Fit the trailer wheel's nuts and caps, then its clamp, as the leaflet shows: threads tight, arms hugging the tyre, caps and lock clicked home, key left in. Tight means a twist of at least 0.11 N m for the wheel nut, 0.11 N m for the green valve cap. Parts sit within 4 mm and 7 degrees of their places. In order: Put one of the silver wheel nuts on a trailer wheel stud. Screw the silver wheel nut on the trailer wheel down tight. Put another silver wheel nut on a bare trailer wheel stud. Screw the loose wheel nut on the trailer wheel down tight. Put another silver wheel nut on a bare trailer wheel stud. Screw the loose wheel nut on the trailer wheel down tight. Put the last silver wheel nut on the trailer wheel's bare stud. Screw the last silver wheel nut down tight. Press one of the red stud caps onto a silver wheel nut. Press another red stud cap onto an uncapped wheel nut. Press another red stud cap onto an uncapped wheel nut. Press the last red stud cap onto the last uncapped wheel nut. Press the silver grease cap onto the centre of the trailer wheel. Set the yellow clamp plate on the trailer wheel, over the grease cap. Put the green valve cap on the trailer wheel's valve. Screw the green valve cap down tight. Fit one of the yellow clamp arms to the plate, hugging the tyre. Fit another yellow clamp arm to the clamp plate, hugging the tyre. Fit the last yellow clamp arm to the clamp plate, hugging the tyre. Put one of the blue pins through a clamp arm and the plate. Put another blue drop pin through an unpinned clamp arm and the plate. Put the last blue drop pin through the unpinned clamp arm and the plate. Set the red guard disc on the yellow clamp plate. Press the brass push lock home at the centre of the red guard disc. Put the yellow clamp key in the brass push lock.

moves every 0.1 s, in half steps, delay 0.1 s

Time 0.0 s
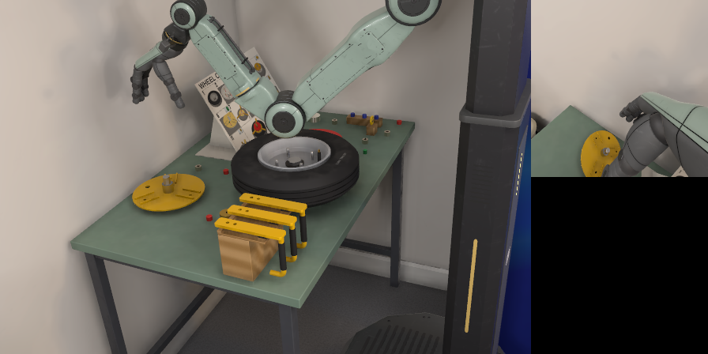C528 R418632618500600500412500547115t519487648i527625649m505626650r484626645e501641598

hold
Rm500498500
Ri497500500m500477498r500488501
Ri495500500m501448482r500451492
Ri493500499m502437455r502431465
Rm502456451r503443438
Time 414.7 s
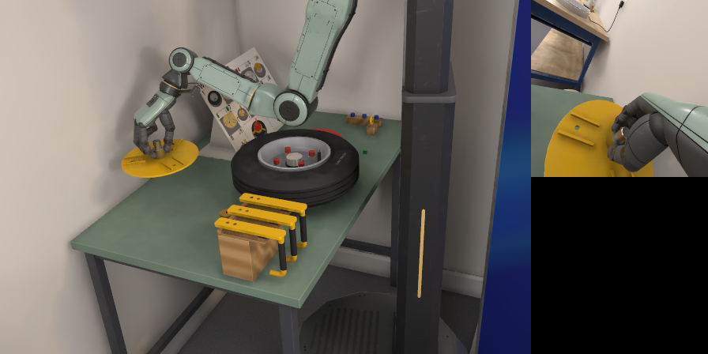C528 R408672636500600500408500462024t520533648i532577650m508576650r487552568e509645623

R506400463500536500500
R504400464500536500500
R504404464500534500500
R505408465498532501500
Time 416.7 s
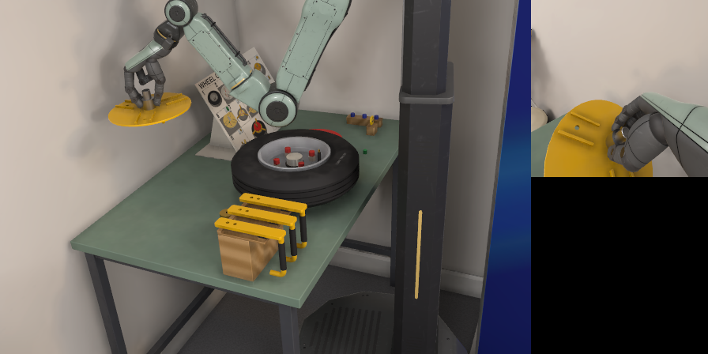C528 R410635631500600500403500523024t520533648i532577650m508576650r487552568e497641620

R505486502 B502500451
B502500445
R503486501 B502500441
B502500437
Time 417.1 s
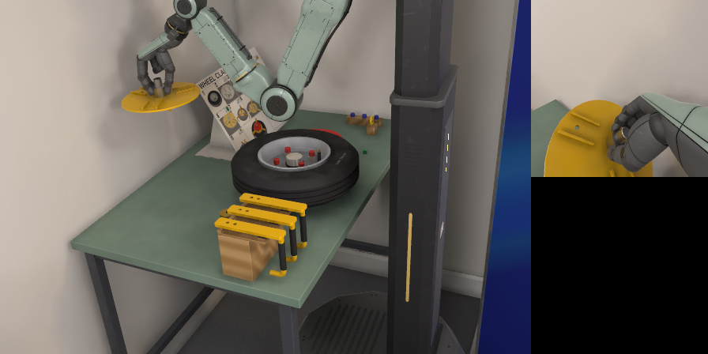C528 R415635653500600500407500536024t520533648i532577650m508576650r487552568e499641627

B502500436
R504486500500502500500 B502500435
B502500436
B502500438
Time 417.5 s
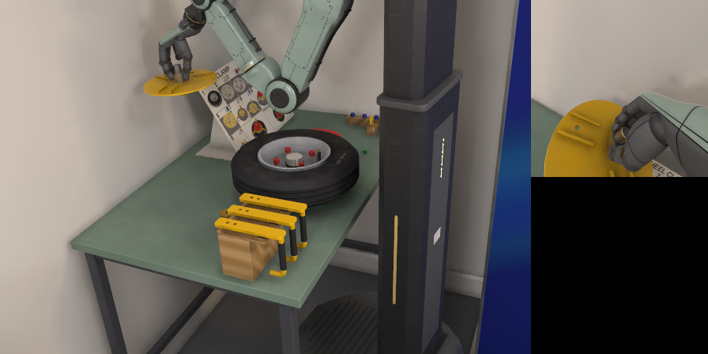C528 R426635681500600500416500555024t520533648i532577650m508576650r487552568e503641639

B501500442
B501500446
R502486495 B502500452
B502500458
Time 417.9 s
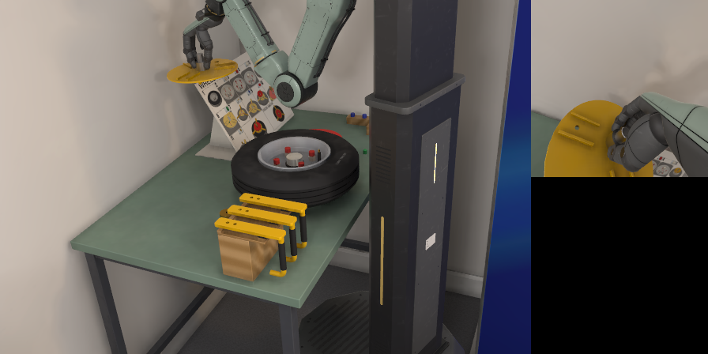C528 R440635703500600500427500568024t520533648i532577650m508576650r487552568e509641648

B501500466
B501500475
B501500484
R499486494 B500500492
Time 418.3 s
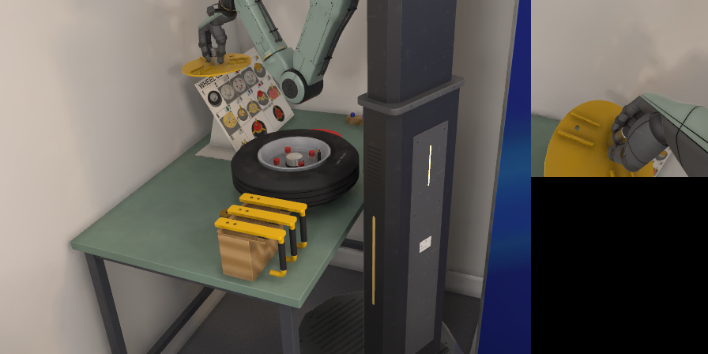C528 R449635714500600500434500575024t520533648i532577650m508576650r487552568e513641654

B496500497
B490500496
B483500493
R507484495501498502500 B475500489
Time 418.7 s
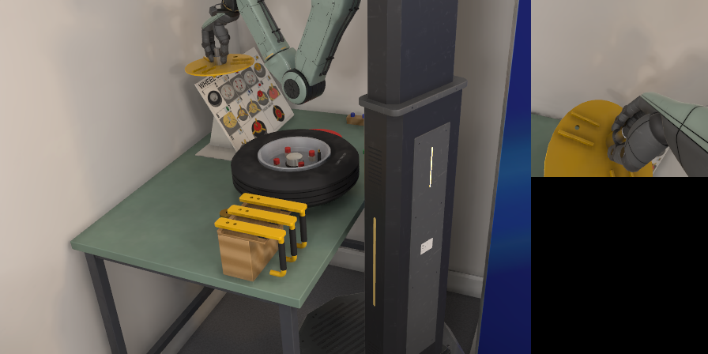C528 R453635713501600500435501576024t520533648i532577650m508576650r487552568e517641651

B467500485
R507484495 B460500481
B454501478
R505484496 B449501476
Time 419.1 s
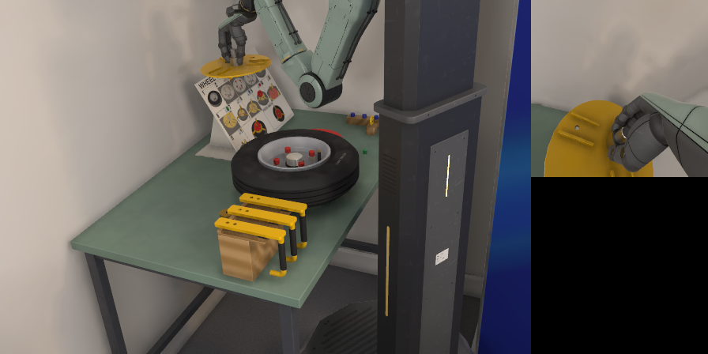C528 R470635705500600500439500579024t520533648i532577650m508576650r487552568e530641640

B445501475
R503486497 B442501474
B439501472
B438502471
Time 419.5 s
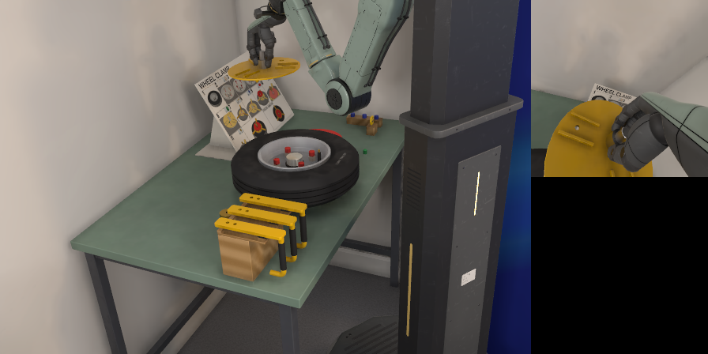C528 R489635693500600500445500583024t520533648i532577650m508576650r487552568e543641626

B438502470
B440502473
B441501474
B444501475
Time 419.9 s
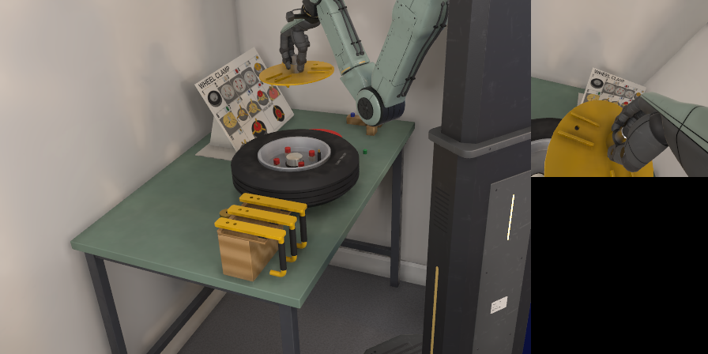C528 R513635676500600500452500588024t520533648i532577650m508576650r487552568e560641606

B449501476
B454501478
B460501482
R498488501 B466501485
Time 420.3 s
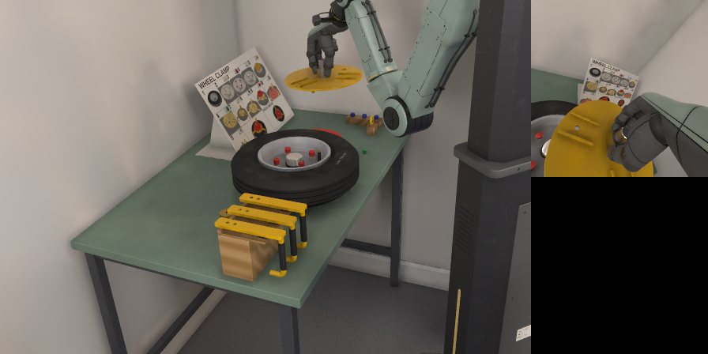C528 R531635661500600500459500591024t520533648i532577650m508576650r487552568e574641587

B474500489
B482500492
B489500495
hold
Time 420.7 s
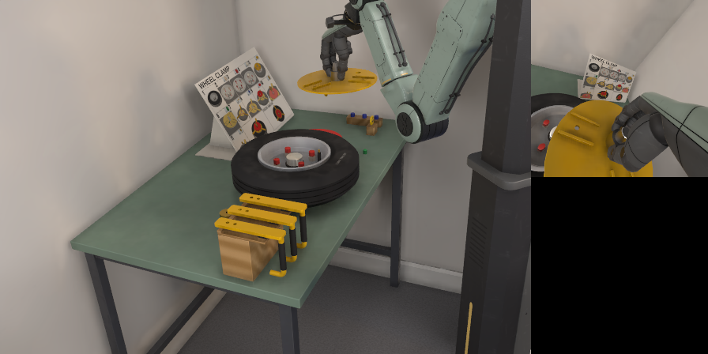C528 R539635653500600500462500592024t520533648i532577650m508576650r487552568e580641576

hold
hold
hold
hold
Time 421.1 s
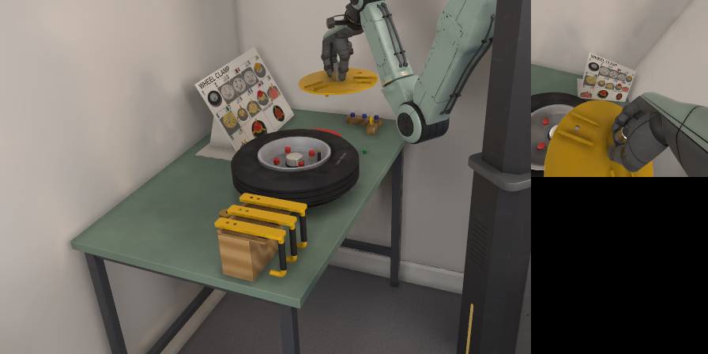C528 R539635654500600500462500592024t520533648i532577650m508576650r487552568e580641575

R496492495500506500500
R489502494500512500500
R480512493500518500500
R473516494500524500500
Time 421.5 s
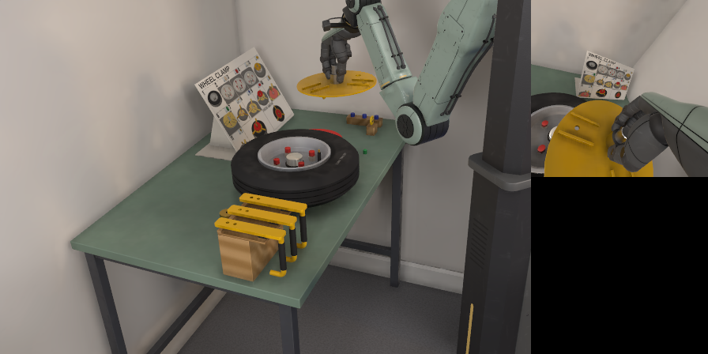C528 R536638653500600500469500595024t520533648i532577650m508576650r487552568e579642573

R469520494500530500500
R464526492500532500500
R461530490503534501500
R462530492503536501500
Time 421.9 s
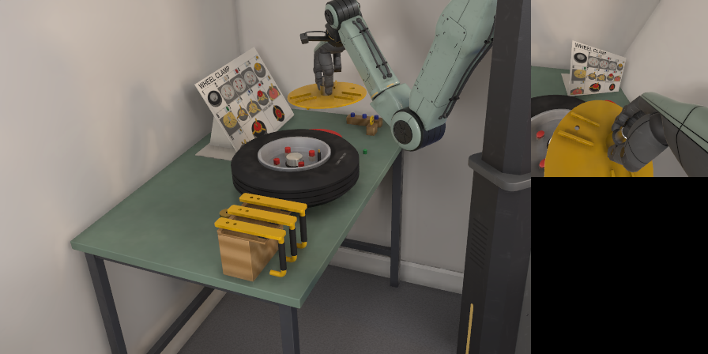C528 R528646652500600500493500600024t520533648i532577650m508576650r487552568e575643568

R462530492500536500500
R462528492500534500500
R462530492500534500500
R462530492502536499500
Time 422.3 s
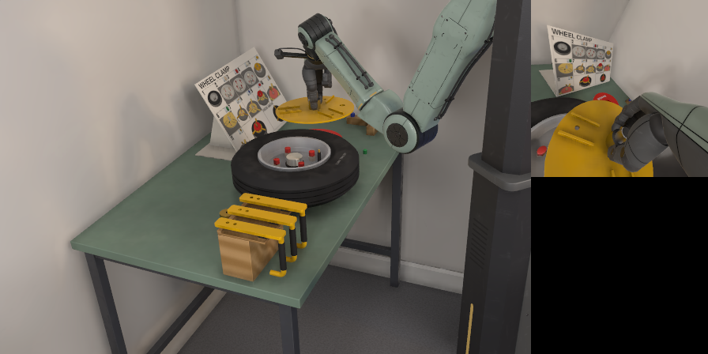C528 R521655651500600499517501599024t520533648i532577650m508576650r487552568e571642567

R461530490503536501500
R461528490501534502500
R464528492500534500500
R465526493500534500500
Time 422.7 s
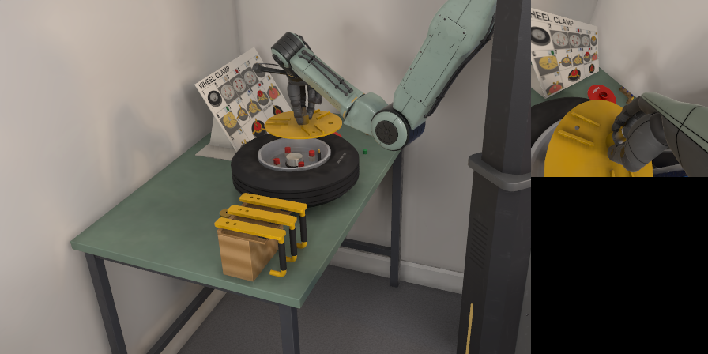C528 R512665649500600500543500590024t520533648i532577650m508576650r487552568e564640567

R467522494501530502500
R473516494501524502500
R485512496500516500500
R497506497
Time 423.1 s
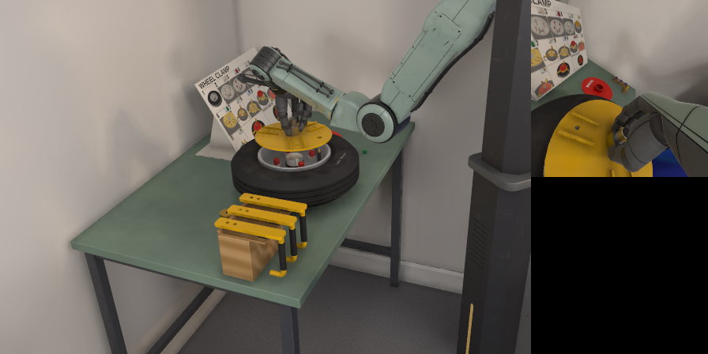C528 R505673648500600500561500579024t520533648i532577650m508576650r487552568e557635570

R501496497
R503490497501500502500
hold
hold
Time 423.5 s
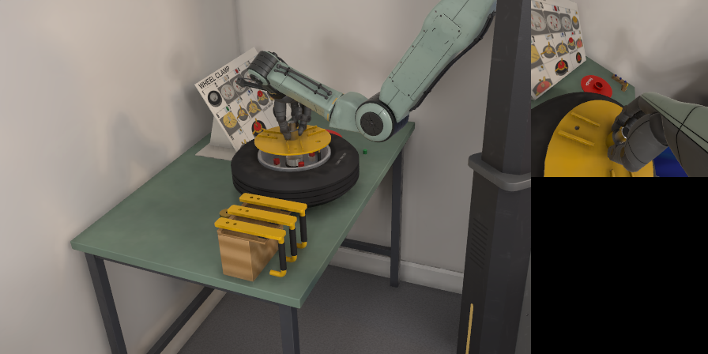C528 R505675648500600500562500578024t520533648i532577650m508576650r487552568e556635570

hold
R501490497504500498500
R502494495506500499500
R502498495506498499500
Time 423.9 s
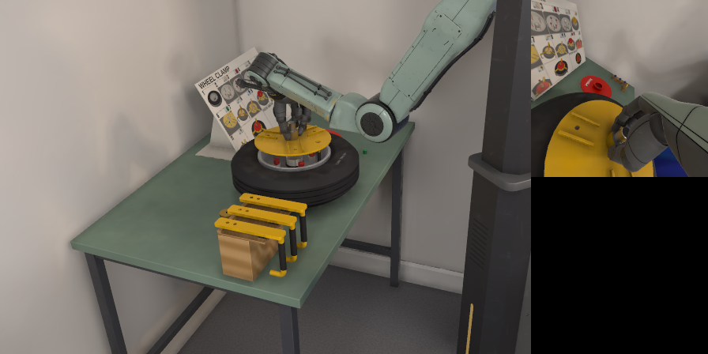C528 R505676648501600502562498578024t520533648i532577650m508576650r487552568e556636569

R500496496
R501496497502500499500
R502498499
R502498499
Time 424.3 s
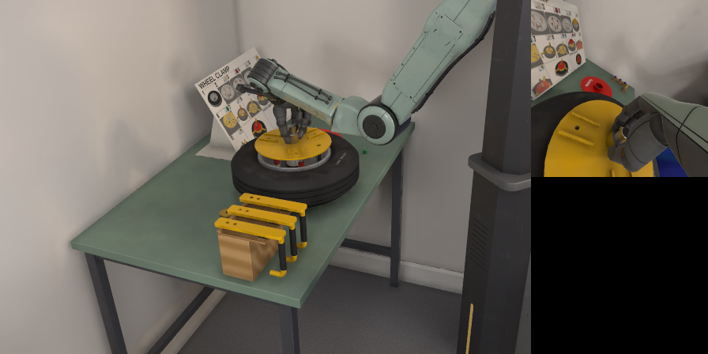C528 R505678648502600504562496578024t520533648i532577650m508576650r487552568e557636568

R503496497
R503496497
R501498497
R501498497
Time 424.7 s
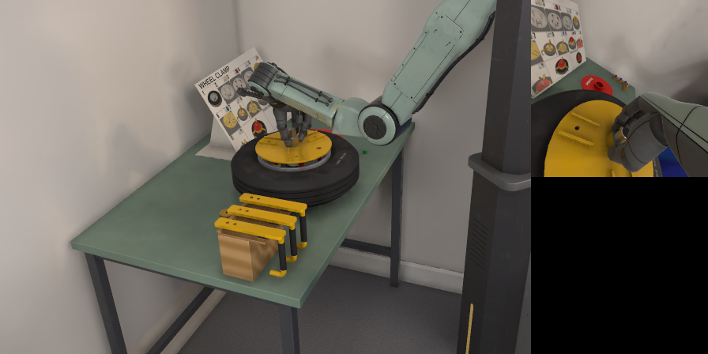C528 R505681648502600504562496578024t520533648i532577650m508576650r487552568e557636568

R502496499
R502496499
R501498497
R501498497
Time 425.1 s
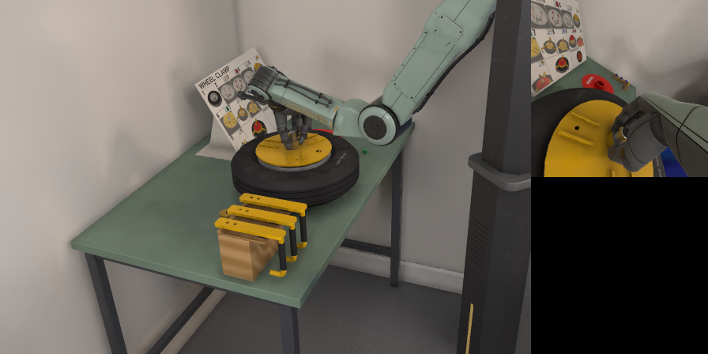C528 R505683648502600504562496578024t520533648i532577650m508576650r487552568e557636568

R501496497
R501494497
R503494497
R503494497
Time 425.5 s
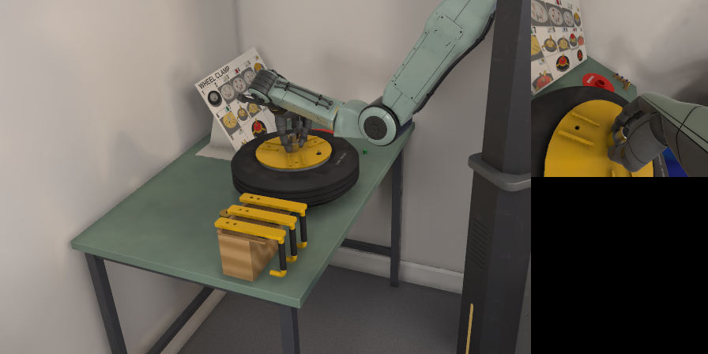C528 R505685648501600504562496578023t520533648i532577650m508576650r487552568e557636568

hold
hold
R501488497
hold
hold
hold
R501486497
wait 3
R502498499t503534487i496484494m499483492
R502500499t501515496i498493498m500493497
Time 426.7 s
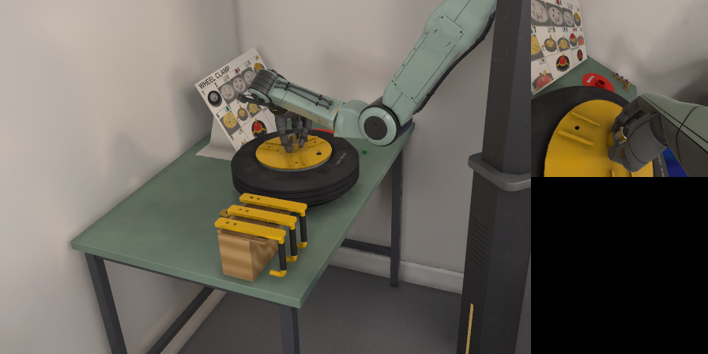C528 R505685648502600504562496578023t520533648i532577650m508576650r487552568e557637568

R502502499t501500500i501500500m501500500
Rt500499500i501500500m500501500
Ri500501500
R501502497500500500500t500500499m500501500
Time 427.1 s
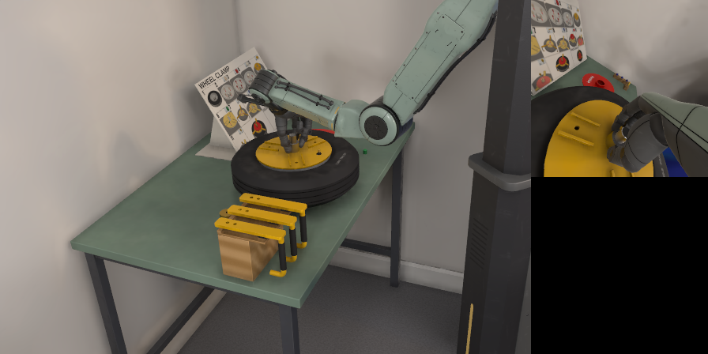C528 R505685648501600504562496578028t520530649i533578650m508577651r487552568e557636568

Rt500499500i500502500m500502500
R502502499t500496500i500506500m500507500r500499502
Rt500493500i499510499m500510499r500497507
Rt500492500i499510500m500510499r500497508
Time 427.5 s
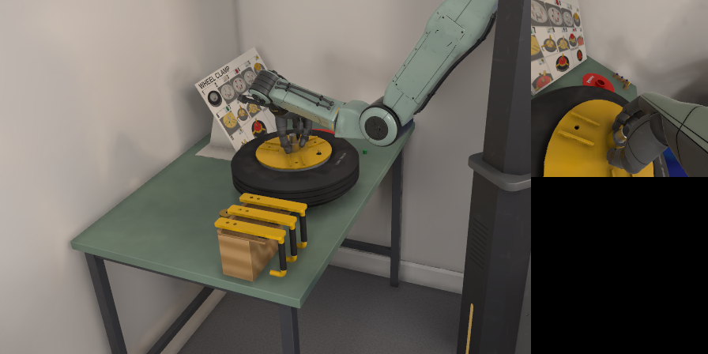C528 R505685648501600504562496578039t520527649i532585650m508584650r487550571e557637568

Rt500496500i499505500r500498508
Rm500502500
Rr500500503
hold
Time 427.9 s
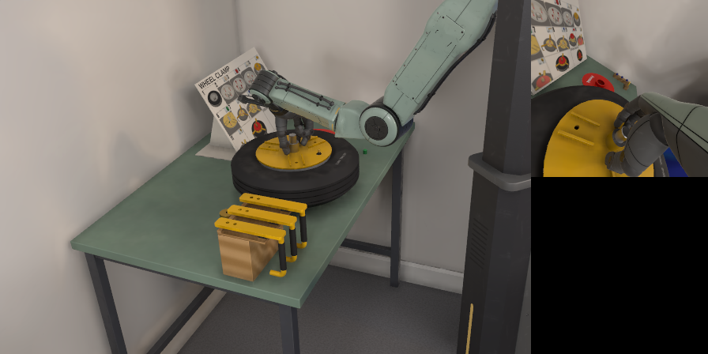C528 R505685648501600504562496578048t520522649i531590650m508590650r487548579e557637568

R500498500r500500501
R500496500
hold
R500494500
R500488500
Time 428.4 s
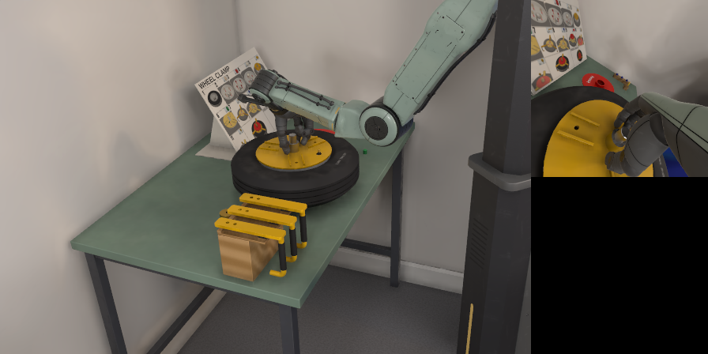C528 R505685648501600504562496578048t520522649i531590650m508590650r487548579e557637568

R500478500
R500468500
R500456500
R500450500
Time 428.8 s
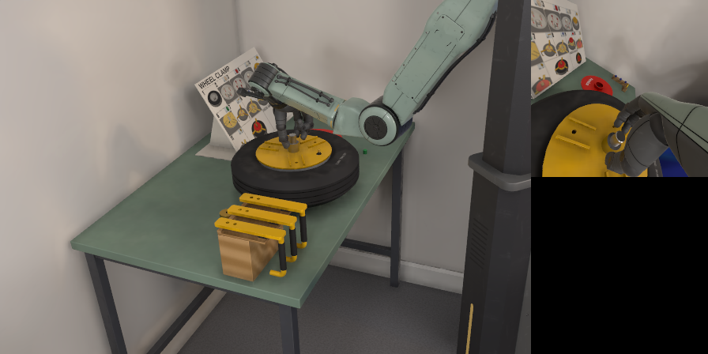C528 R505678648501600504562496578048t520522649i531590650m508590650r487548579e557636568

R500464500
R500486500
hold
hold
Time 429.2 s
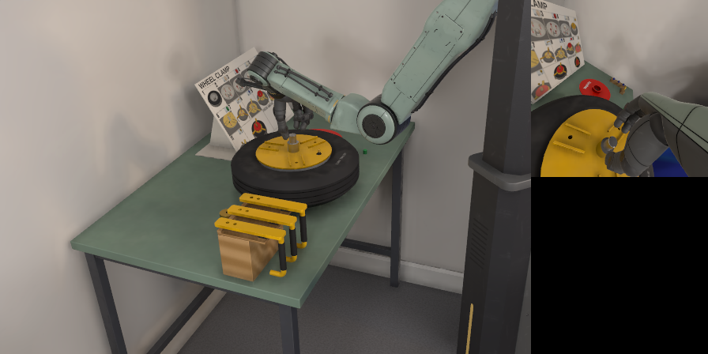C528 R505673648501600504562496578048t520522649i531590650m508590650r487548579e556636569

hold
hold
hold
R501500502
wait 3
Ri499501500
Rt499494501i498508502m499491496
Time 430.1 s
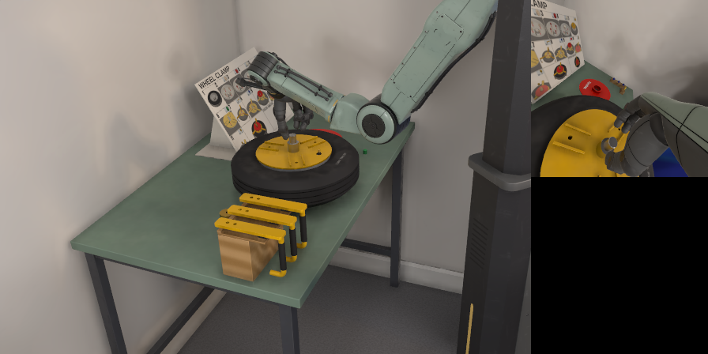C528 R505673648501600504562496578048t520522649i531590650m508590650r487548579e556636569

Rt500482502i495520502m499474480
Rt500473500i494524500m499465456
Rt500473498i493522498m500477455
Rt500482497i493515496m501492467
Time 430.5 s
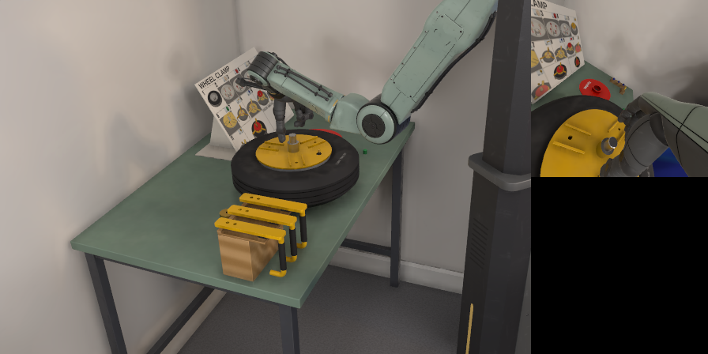C528 R505673648501600504562496578065t520500650i525613651m506556614r487548579e556636569

hold
Rm501499493
hold
Rt500502501i500499501
